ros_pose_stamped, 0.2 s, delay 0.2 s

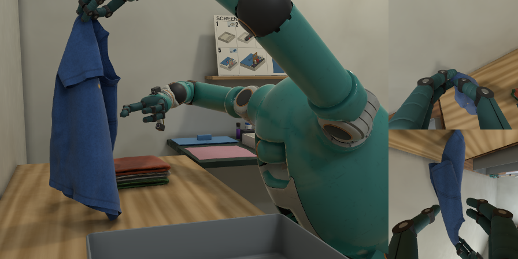R 491 -101 236, 66 74 -17, -75 67 0, 49, tips 0 -33 145, 12 32 147, -12 32 147. L 617 37 472, 81 -14 -57, -39 -85 -35, 0, tips 0 6 146, 12 -1 147, -12 -4 148. Base. Camera 686 1007 357, -30 -94 -14, -95 30 0
right_pose: {position: {x: 0.4910, y: -0.1011, z: 0.2363}, orientation: {x: -0.313, y: 0.697, z: 0.264, w: 0.589}}
right_gripper: {position: 0.0485}
right_thumb: {thumb_x: 0.0000, thumb_y: -0.0333, thumb_z: 0.1455}
right_index: {index_x: 0.0115, index_y: 0.0324, index_z: 0.1466}
right_middle: {middle_x: -0.0115, middle_y: 0.0323, middle_z: 0.1468}
left_pose: {position: {x: 0.6168, y: 0.0370, z: 0.4717}, orientation: {x: -0.845, y: 0.265, z: -0.460, w: 0.060}}
left_gripper: {position: 0.0000}
left_thumb: {thumb_x: 0.0000, thumb_y: 0.0060, thumb_z: 0.1461}
left_index: {index_x: 0.0115, index_y: -0.0013, index_z: 0.1470}
left_middle: {middle_x: -0.0115, middle_y: -0.0042, middle_z: 0.1479}
base: {forward: 0.0000, left: 0.0000, turn_left: 0.000}

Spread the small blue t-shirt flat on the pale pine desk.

right_pose: {position: {x: 0.4909, y: -0.1011, z: 0.2363}, orientation: {x: -0.313, y: 0.697, z: 0.264, w: 0.589}}
right_gripper: {position: 0.0481}
right_thumb: {thumb_x: 0.0000, thumb_y: -0.0330, thumb_z: 0.1455}
right_index: {index_x: 0.0115, index_y: 0.0329, index_z: 0.1467}
right_middle: {middle_x: -0.0115, middle_y: 0.0320, middle_z: 0.1467}
left_pose: {position: {x: 0.6168, y: 0.0370, z: 0.4718}, orientation: {x: -0.846, y: 0.264, z: -0.460, w: 0.060}}
left_thumb: {thumb_x: 0.0000, thumb_y: -0.0281, thumb_z: 0.1224}
left_index: {index_x: 0.0115, index_y: 0.0253, index_z: 0.1303}
left_middle: {middle_x: -0.0115, middle_y: 0.0253, middle_z: 0.1306}
